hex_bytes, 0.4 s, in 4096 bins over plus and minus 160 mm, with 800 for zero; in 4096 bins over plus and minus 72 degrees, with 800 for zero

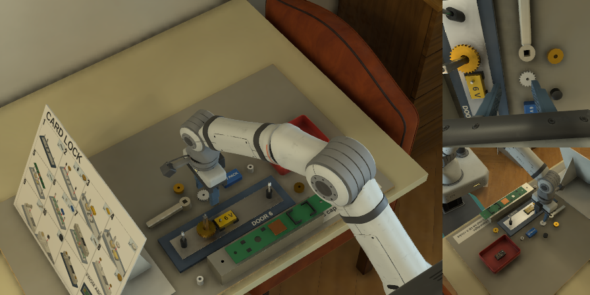R -78 1414 975, 1 100 -1, -55 1 84, 48. Camera 2261, -3 79 62, 100 3 0

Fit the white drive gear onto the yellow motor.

8048D3847800800800906
